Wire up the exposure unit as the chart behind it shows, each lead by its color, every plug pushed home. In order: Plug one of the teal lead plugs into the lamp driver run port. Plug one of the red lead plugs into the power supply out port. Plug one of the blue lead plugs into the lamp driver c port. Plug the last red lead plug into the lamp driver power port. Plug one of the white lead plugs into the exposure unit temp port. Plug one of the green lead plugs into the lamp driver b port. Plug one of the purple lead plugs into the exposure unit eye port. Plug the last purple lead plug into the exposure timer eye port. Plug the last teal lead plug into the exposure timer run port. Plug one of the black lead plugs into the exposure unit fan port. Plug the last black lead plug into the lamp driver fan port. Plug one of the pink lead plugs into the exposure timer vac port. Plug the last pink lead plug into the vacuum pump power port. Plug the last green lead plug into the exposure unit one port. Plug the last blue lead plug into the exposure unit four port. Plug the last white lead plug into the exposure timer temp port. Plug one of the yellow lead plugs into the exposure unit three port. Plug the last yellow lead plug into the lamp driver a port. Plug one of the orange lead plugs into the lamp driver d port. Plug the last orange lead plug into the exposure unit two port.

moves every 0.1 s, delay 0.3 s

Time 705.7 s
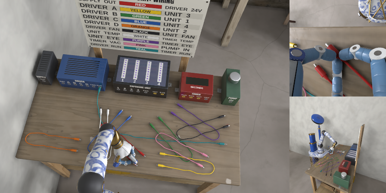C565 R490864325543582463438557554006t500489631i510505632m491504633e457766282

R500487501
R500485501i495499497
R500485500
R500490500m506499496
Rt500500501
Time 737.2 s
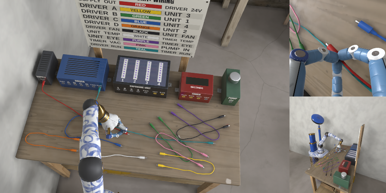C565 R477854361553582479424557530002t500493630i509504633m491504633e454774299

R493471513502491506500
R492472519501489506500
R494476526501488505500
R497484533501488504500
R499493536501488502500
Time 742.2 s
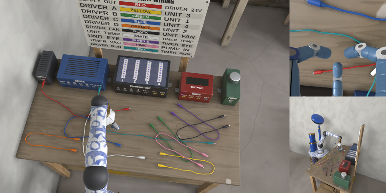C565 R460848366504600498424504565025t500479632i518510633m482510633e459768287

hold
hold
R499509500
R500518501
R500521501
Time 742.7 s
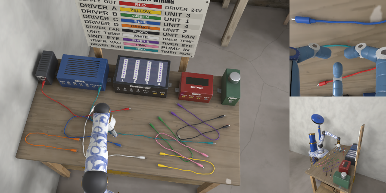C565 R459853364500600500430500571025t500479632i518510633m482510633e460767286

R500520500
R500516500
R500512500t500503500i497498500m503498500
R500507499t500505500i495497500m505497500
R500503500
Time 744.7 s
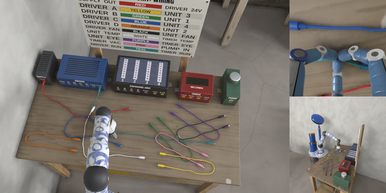C565 R459863364500600500430500571002t500490634i507504634m493504634e460769290

R500499500
hold
hold
hold
R502491503
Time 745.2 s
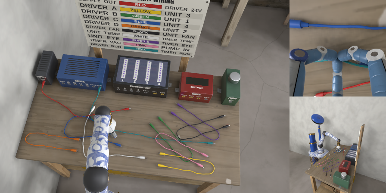C565 R459862364500600500430500571001t500491634i507504634m493504633e460769289

R503482508
R505477515
R507477523
R508487530
R508501535
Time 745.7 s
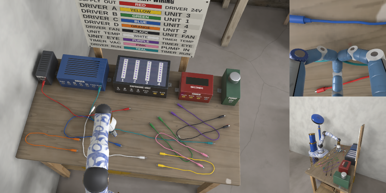C565 R460857366500600500430500571001t500491634i507504634m493504633e461769290

R506517529
R503528519
R500528510
R500523504t500507495
R500512500t500502496i496498495m504498495
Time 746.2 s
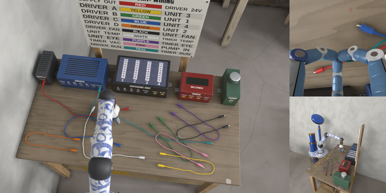C565 R464858382500600499430501571001t500491634i507504633m493504633e463778304

Rt500493498i506503498m494504498
R500500500t500487499i512507499m488508499
Rt500486501i513508500m487508500
Rt500491501m490506501
Rm495503501
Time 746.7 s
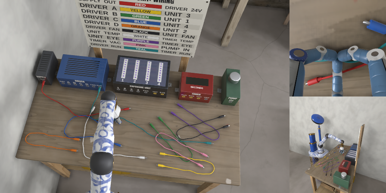C565 R464864383500600500430500571006t500488632i509505632m491505632e463780306

Rm499501501
Ri500500501
hold
Rt500501500
hold
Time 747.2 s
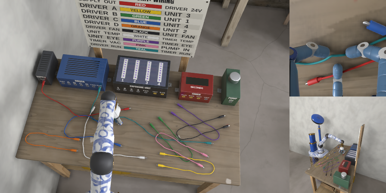C565 R464865384500600500430500571032t500476633i521512632m479512633e463780306

R500498500
R500493500
R500488500
R500483500
R500480500
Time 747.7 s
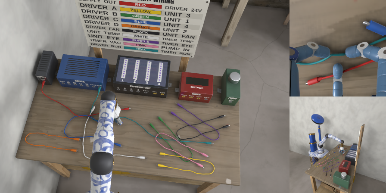C565 R464864384500600500430500571031t500477633i520512633m480512633e463779306

R500481500
R500485500
R500492500
hold
hold
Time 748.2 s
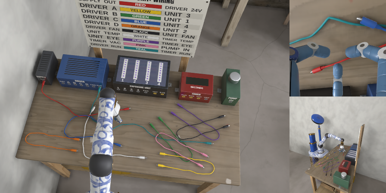C565 R464854384500600500430500571031t500477633i520512633m480512633e463778304

hold
R489497499496498495500t500501499i498499499m502499499
R477494498492496490500t500503498i495497497m505497497
R466495498487493485500t500501499i498499499m502499499
R462498497483491481500t500502499i496498498m503498498
R459501497482491478500t500500501i502501501m498501501
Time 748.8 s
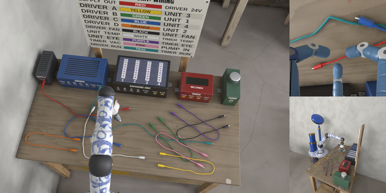C565 R459852383507600494428509569028t500478632i519511632m481511632e459780307

R463505496483491478500
R476514497488494483500t500499501
R489521498493496489500
R497515499496498494500m500500501
hold
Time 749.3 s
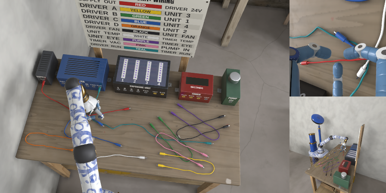C565 R442852381541587471429550550026t500479632i518510632m482511632e438799322

hold
hold
R505503496500502501500
R511506492500504501500
R513507491500505500500
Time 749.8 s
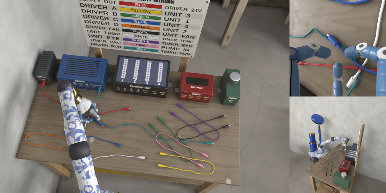C565 R441857381548582468432558546027t500478632i519511632m481511633e435803324

R511508492500504500500
R507509495500503500500
R503509497t500503500i498499501m503498500
R501507499t500505500i496498501m504497500
Rm505497500
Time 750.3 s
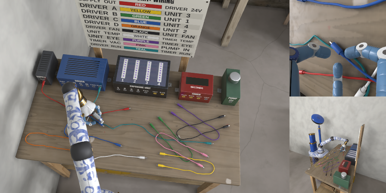C565 R446861377545582465435557550027t500478632i519511632m481511633e439799322

R500501500t500504500i495497500m505497500
R500502500t500504501i495497500m505498500
Rt500503501i495498500m505498500
Rt500504500i495498500m505498500
Rt500498500i499501500m505497500
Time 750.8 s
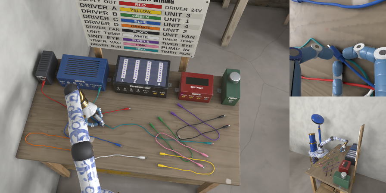C565 R446864376545582465436557551016t500484632i515508633m487507633e439799322

R501501500m505497499
Ri501501499m503498499
Rt500504498i496498497m503499497
R500498499t500507497i492497496m505498495
R500495499t500507497i491496496m506497495
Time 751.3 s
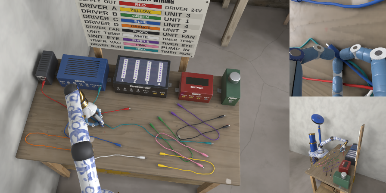C565 R446864376545582465436557551010t500484633i512506633m492504633e439799322

R500492500
R500491501i494498497m505498497
R500489500
R500487500m506498496
R500485500t500501500
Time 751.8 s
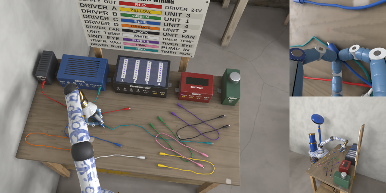C565 R446861376545582464436557551004t500490630i510505633m492503633e439798321

R501485500
R501490500
R500497500i494498496
hold
hold
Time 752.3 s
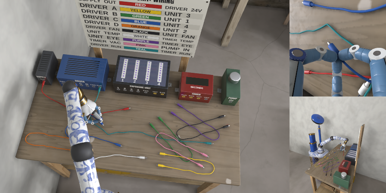C565 R446854376545582465436557551004t500490630i510505633m492503633e439797321

R497494502502494503500t500502500i493497496m507497495
R494487505505487508500t500503499i492496495m508497494
R492484506507481512500i492496494
R492484507507476514500t500504498i490495493m510496493
R490484509505472515500t500504498i489496492m511496492
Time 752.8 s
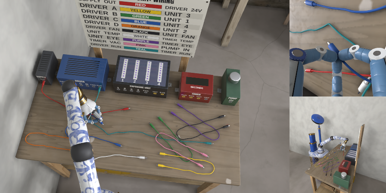C565 R445852377545584469431554548004t500490630i510505633m492503633e440793318

R488485511504471515500t500504498i488495492m512495491
R486488514502470513500
R485491515501468511500t500504498
R483494517500468509500i488495491m513495491
R483497517499467506500
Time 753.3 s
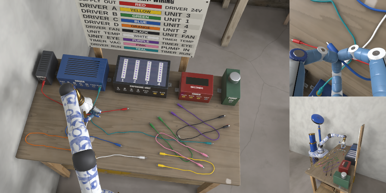C565 R439845383529596497405529510002t500492630i509503633m491503633e447782309

R482501517500467501500
R482504517502467498500
R482505516504467495500
R483505516507468493500
R484506514511470492500
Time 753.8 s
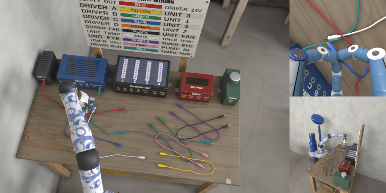C565 R428843394517598511419521445001t500492630i509503633m492503633e447785312

R486508512514471492500
R487509512518472492500
R490509512520474493500
R493509512522476494500
R496509513521479496500
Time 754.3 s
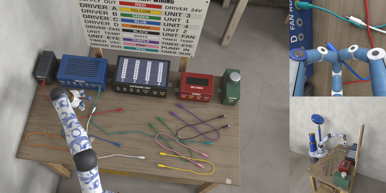C565 R421847402519591538461542418001t500492630i509503633m492503633e447780306

R498510517515485499500
R501510521508492500500
R502507515
hold
R501500500501500501500i489496493m511496492
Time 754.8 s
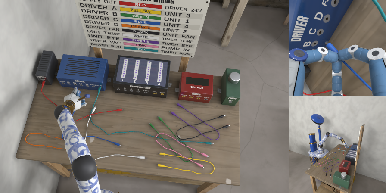C565 R417851412506572570495570429001t500492630i509503633m492503633e447777302

Rt500503499i491497494m510496493
hold
hold
hold
R503498504499503500500
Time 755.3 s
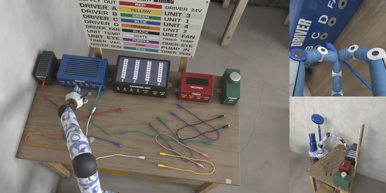C565 R418852415504570571496571430001t500492630i509503633m492503633e447777303

R504497507497505500500
R501500507
R498502506
R498502505
R500501504
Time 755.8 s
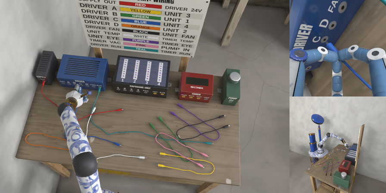C565 R419852417507572569492569428001t500492630i509503633m492503633e447779305

R501499504
R501499504
Rt500503498i490496492m511495492
Rt500504498i489495492m512494491
R501500502t500505497i488494490m513494490
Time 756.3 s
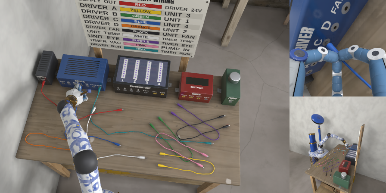C565 R418853419507572569493569428001t500493630i509504633m492503633e447781307

hold
hold
R502500504
R502500507
R503500508
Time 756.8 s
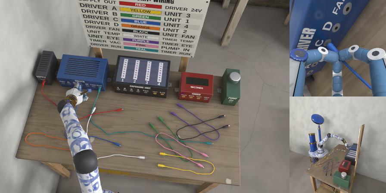C565 R418853419507572569493569428001t500493630i509504633m492503633e447781307

R503500509
R503500511i487493491
R503501511
hold
hold
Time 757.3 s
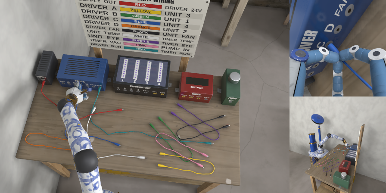C565 R418853421507572569493569428001t500494629i509506633m492505633e447782309

R502501504
R501501501t500502498i488492491
R501500500t500499500i492494494m509494494
R501500499t500495501i499499497m501499497
R501500499t500491503i504502500m496503499
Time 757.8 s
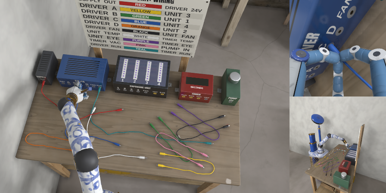C565 R419852421507572569493569428001t500494629i509505633m492505633e447782309

R501499498i505504500m495504500
R501497495t500493503i505504501m495505500
R500493493
R499489489t500497500i503502500m497502500
R498485485
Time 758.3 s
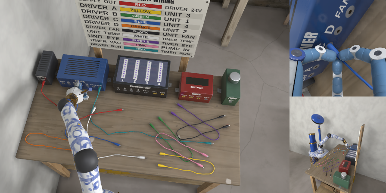C565 R419852420507572569493569428012t500486632i512507632m488507632e447781308

R498479480
R498477479t500499500
R498485486
hold
hold
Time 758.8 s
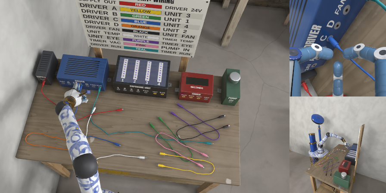C565 R418843411507572569493570429020t500482632i516509632m485509632e448774299

hold
R508501497495505501500t500497500i502501500m497501500
R516504494489511502500i503502500m497502500
R522506492485517503500t500497500
R526507490482522505500
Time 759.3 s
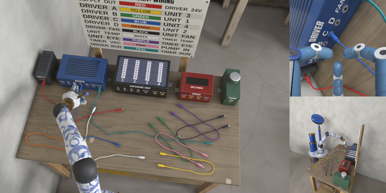C565 R418842410508573568492569428020t500482632i516509632m485509632e449774298

R531506488483526506500m499500500
R536506488486530506500
R540504489491532504500
R542503489496533502500
R542503488500534498500
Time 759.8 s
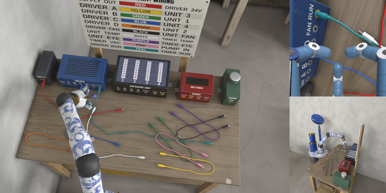C565 R433846403521590539456544422027t500478632i519511633m482511633e451779306

R540504489503533494500
R535510490505531489500
R530515491505528487500e492509510
R519521494503520488500
R510524497502512492500
